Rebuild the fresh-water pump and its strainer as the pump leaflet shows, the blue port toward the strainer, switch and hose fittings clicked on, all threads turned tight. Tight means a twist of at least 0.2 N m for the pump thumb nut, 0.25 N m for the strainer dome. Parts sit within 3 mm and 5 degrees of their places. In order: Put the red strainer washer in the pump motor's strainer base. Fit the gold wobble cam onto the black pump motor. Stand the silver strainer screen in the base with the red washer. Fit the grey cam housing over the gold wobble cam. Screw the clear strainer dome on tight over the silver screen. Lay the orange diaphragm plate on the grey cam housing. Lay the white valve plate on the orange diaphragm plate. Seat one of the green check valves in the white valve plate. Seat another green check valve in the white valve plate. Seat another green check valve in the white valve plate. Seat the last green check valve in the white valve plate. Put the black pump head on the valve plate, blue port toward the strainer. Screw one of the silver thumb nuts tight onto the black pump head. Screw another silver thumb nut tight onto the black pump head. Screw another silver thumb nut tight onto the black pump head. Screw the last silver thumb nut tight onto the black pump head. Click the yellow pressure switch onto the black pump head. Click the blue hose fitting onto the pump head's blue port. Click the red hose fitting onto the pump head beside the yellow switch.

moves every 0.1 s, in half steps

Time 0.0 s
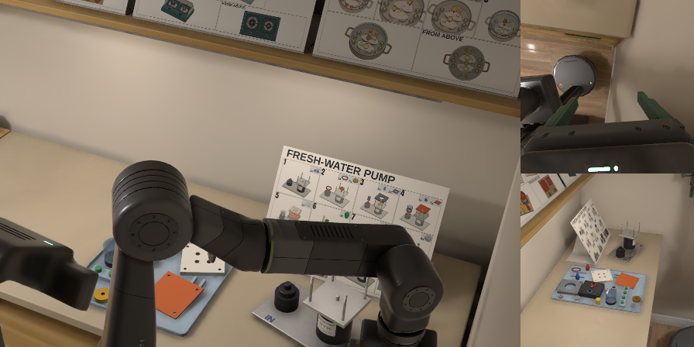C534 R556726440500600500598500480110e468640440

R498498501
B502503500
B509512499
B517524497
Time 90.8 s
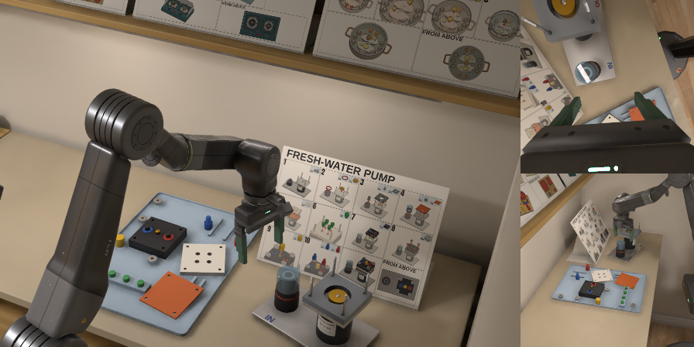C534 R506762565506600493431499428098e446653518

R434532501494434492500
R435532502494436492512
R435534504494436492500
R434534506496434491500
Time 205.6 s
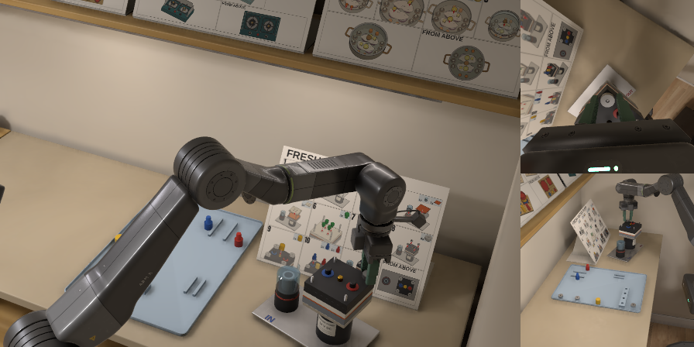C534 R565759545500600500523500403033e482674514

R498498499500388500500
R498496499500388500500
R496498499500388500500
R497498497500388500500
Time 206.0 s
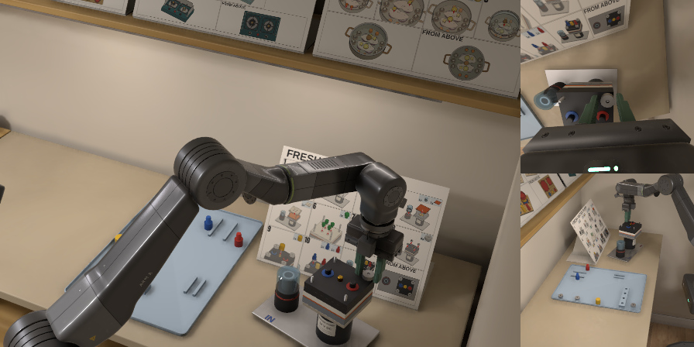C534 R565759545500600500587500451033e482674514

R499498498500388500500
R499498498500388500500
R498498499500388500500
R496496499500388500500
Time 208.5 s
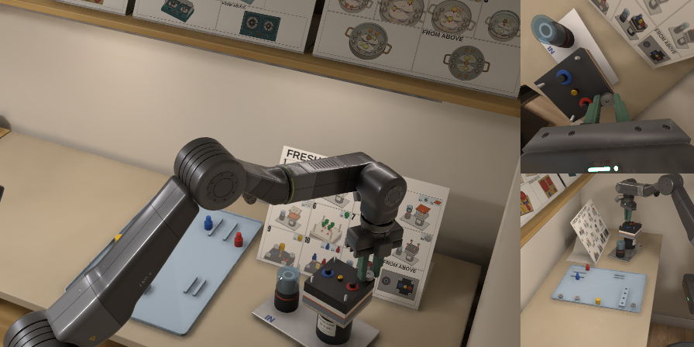C534 R566759544500600500596500530023e482674514

R498500499500604500500
R498500499500604500500
R498500499500604500500
R498500499500604500500
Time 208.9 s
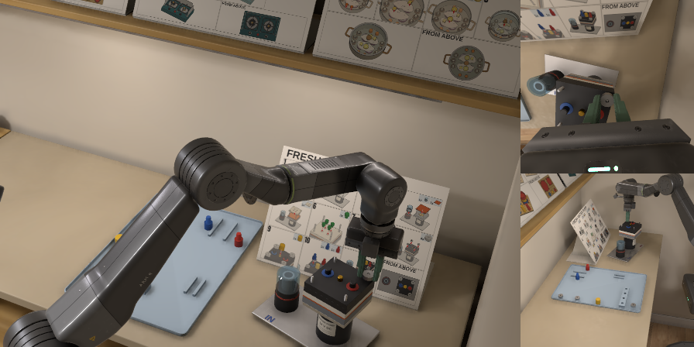C534 R566759544500600500589500454023e482674514

R498500499500604500500
R498500499500604500500
R498500499500604500500
R498500499500604500500
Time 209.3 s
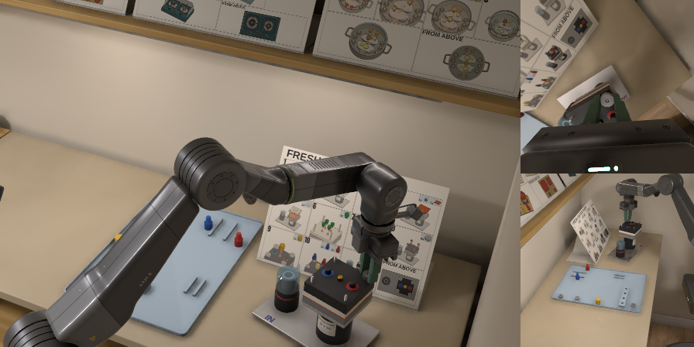C534 R566759544500600500532500405023e482674514

R498500499500604500500
R498500499500606500500
R498500499500606500500
R498500499500604500500
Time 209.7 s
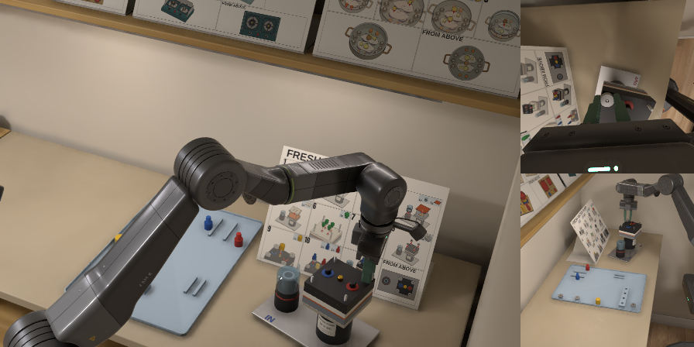C534 R566759544500600500455500410023e482674514

R498500499500604500500
R498500499500604500500
R498500499500604500500
R496500499500604500500
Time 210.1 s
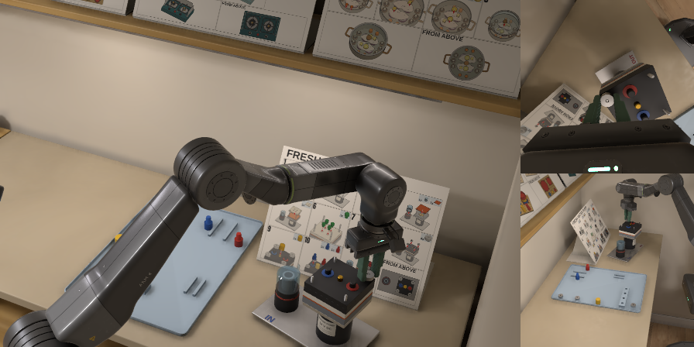C534 R566759544500600500406500467023e482674514

R496500499500604500500
R496500499500604500500
R498500499500604500500
R498500499500598500510
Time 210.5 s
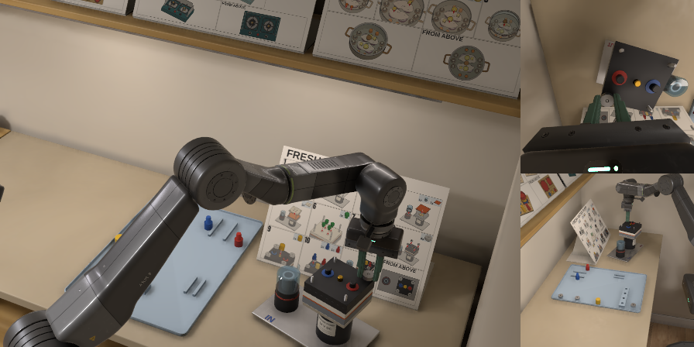C534 R566759544500600500409500542023e482674514

R498500499500562500500
R498500499500522500500
hold
hold
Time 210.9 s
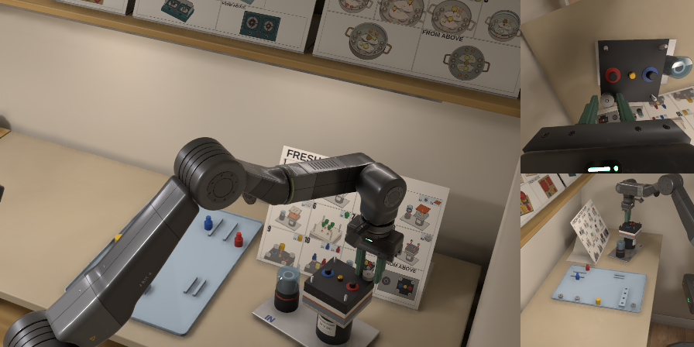C534 R566760545500600500419500558033e482674514

hold
R497496497500492500500
R497496497500454500500
R497498497500412500500
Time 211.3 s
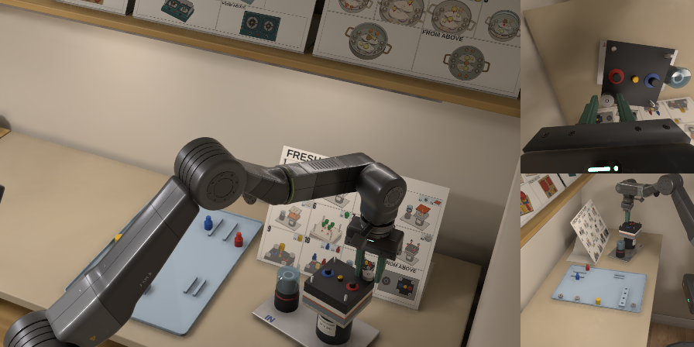C534 R566759545500600500407500538033e482674514

R496498499500392500500
R498498499500388500500
R498498499500388500500
R497498497500388500500
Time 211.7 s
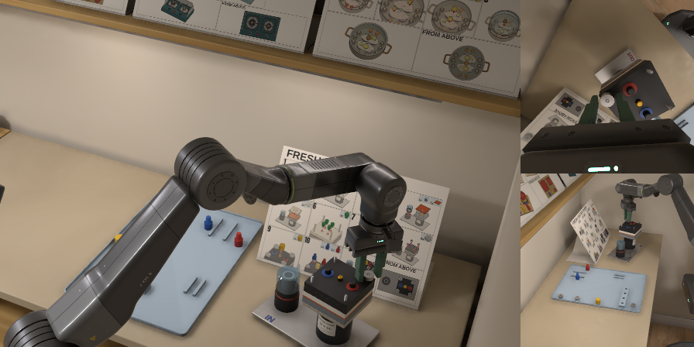C534 R566760545500600500410500457033e482674514

R497498497500388500500
R499498498500388500500
R498498499500388500500
R496498499500388500500
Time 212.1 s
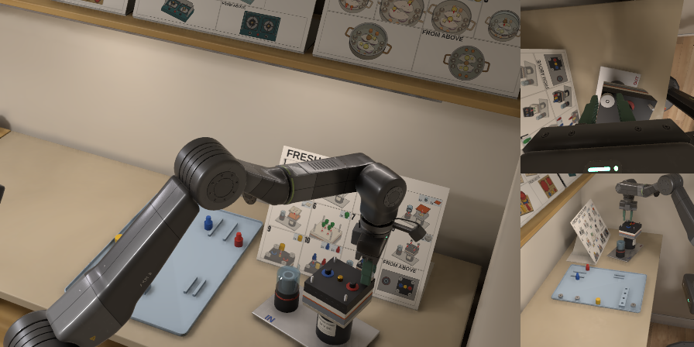C534 R566760545500600500471500404033e482674514

R496496499500388500500
R497498497500388500500
R499498498500388500500
R498498499500390500500
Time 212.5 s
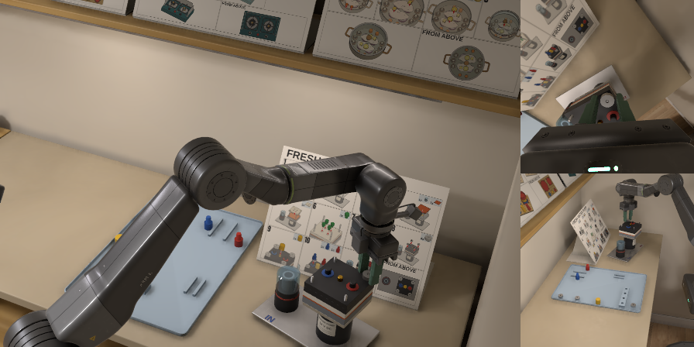C534 R566759544500600500552500414033e482674514

R498498499500390500500
R496498499500388500500
R497498497500388500500
R497498497500388500500
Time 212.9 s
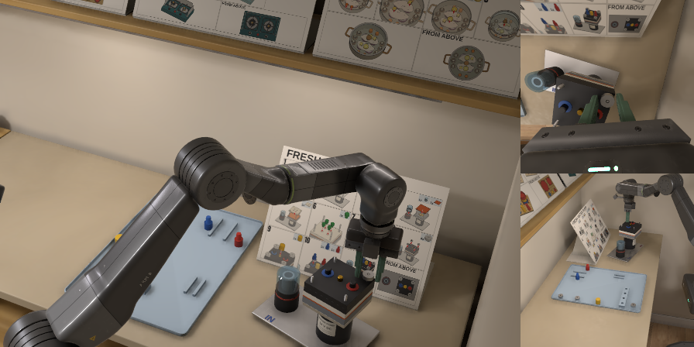C534 R565760545500600500598500480033e482674514

R499498498500388500500
R498498499500388500500
R498498499500388500500
R496496499501388498500
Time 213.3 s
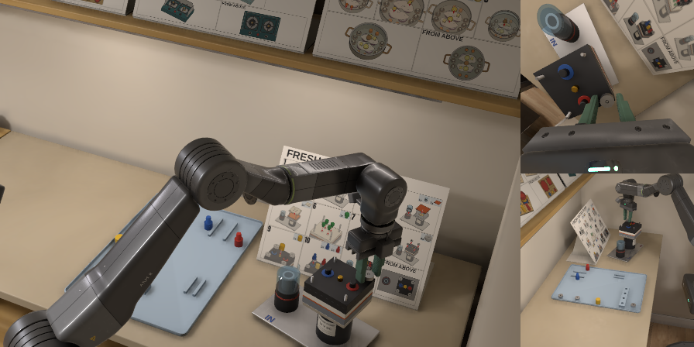C534 R566760545500600500580501559033e482675514

R496496499501388498500
R497498497500388500500
R499500498500388500500
R499498498500396500467
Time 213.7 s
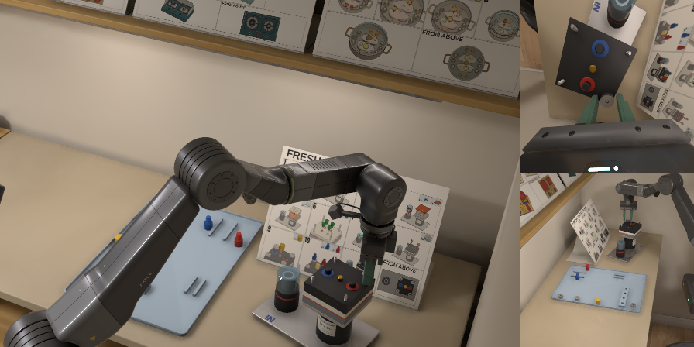C534 R566760545500600500511500599033e482674514

R498496499500432500500
R496498499500472500500
hold
R498498499
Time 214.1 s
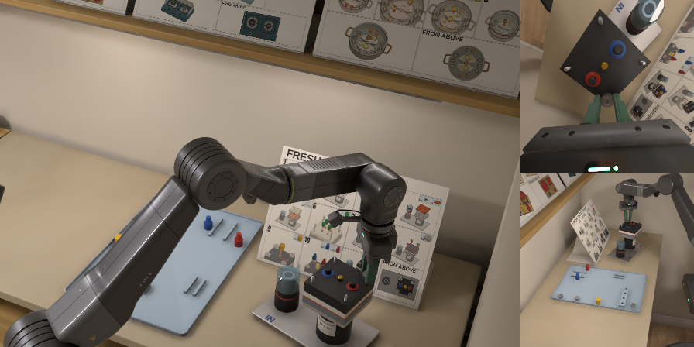C534 R565760544500600500489500599023e482674514

hold
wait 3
R498498499500546500500
R498498499500594500500
R498498499500612500500
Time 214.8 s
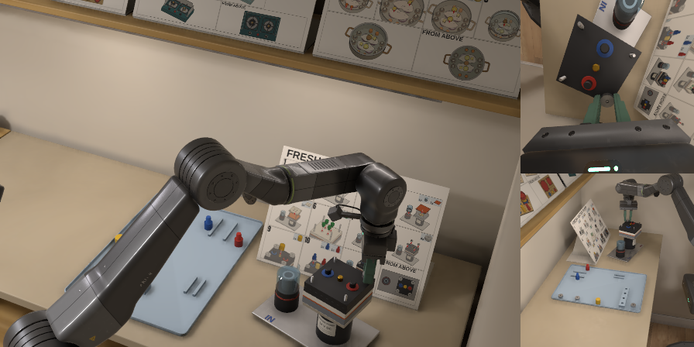C534 R565760544500600500523500597023e482674514

R498498499501612498500
R498498499501612498500
R498498499500612500500
R498498499500612500500
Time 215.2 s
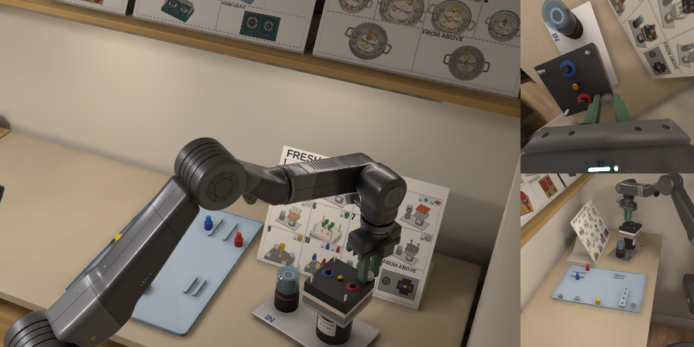C534 R566760545500600500587500549023e482675514

R498498499500612500500
R498498499500612500500
R496498499501612498500
R496498499501612498500
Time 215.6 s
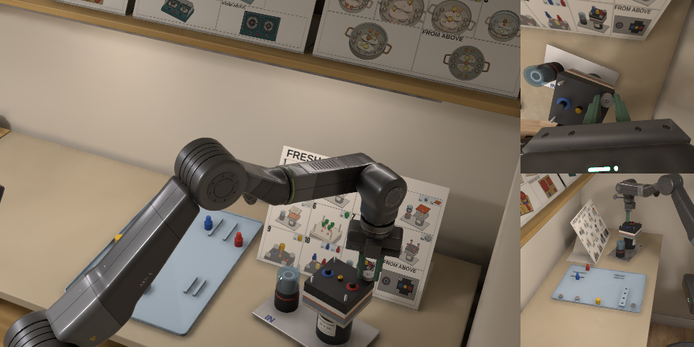C534 R566760545500600500595500468023e482674514

R496498499500612500500
R496498499500614500500
R496498499500614500500
R496498499500612500500
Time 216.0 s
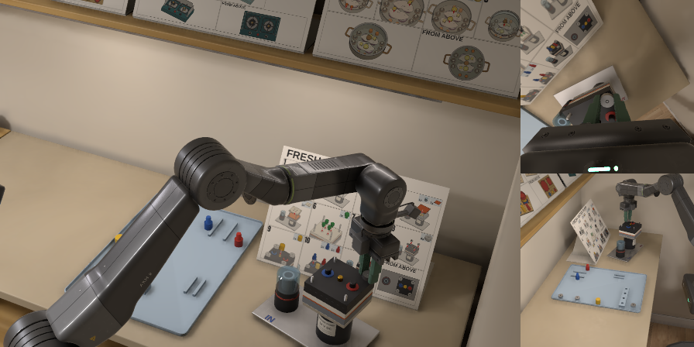C534 R566760544500600500539500408023e482674514

R496498499500612500500
R496498499500612500500
R496498499500612500500
R496498499500612500500
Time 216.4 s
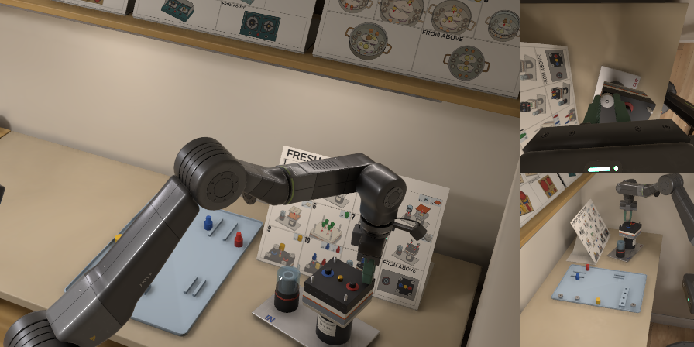C534 R566760544500600500458500409023e482674514

R496498499500612500500
R496498499500612500500
R496498499500612500500
R496498499500612500500
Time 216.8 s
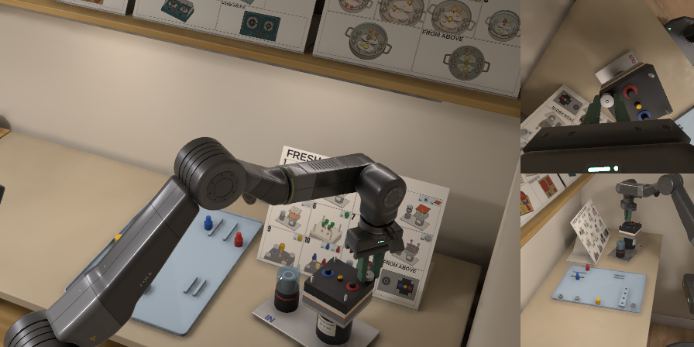C534 R566760544500600500405500470023e482674514

R498498499500612500500
R498498499500612500500
R498498499500604500510
R498498499500566500500
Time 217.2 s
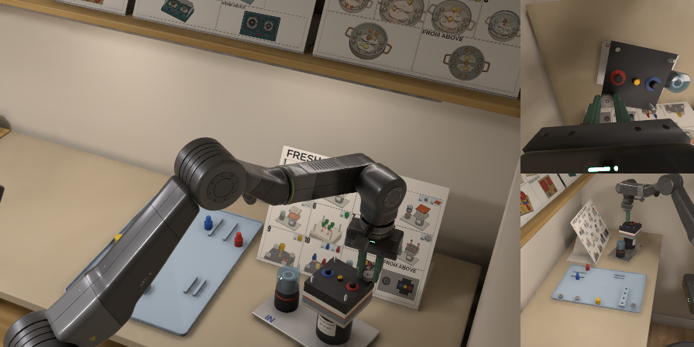C534 R566760544500600500412500548023e482674514

R498498499500526500500
hold
R496498499500492500500
R497498497500452500500
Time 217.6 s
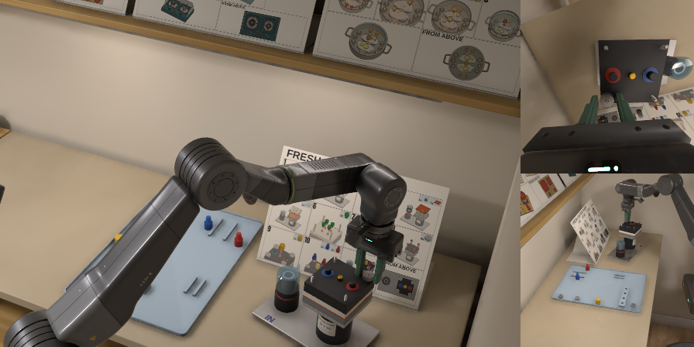C534 R565760545500600500417500556033e482675514

R499498498500412500500
R499498498500392500500
R496498499502388501500
R496496499502388501500
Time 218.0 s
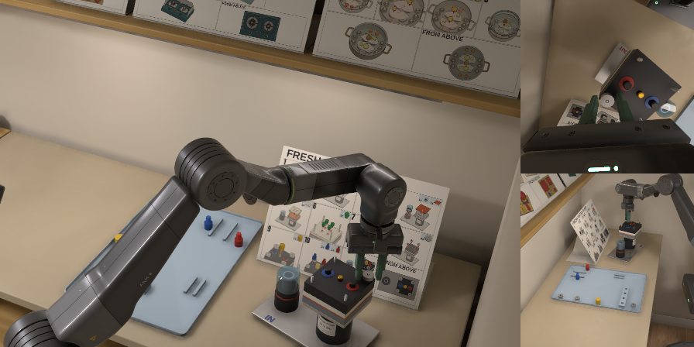C534 R565760545500600500401500487033e482675514

R499496498500388500500
R499498498500388500500
R496498499500388500500
R496498499500388500500
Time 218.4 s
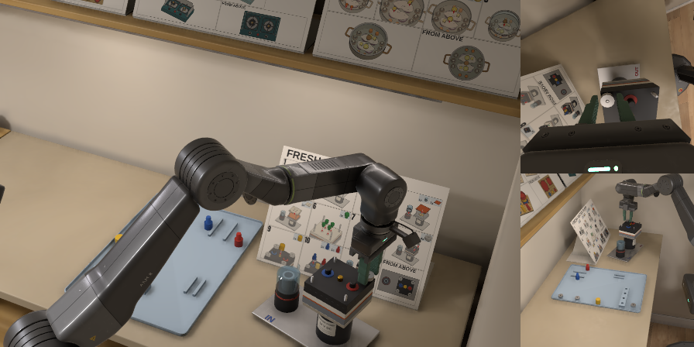C534 R566760545500600500443500418033e482674514

R498498499500388500500
R499498498500388500500
R497498497500388500500
R496496499500388500500
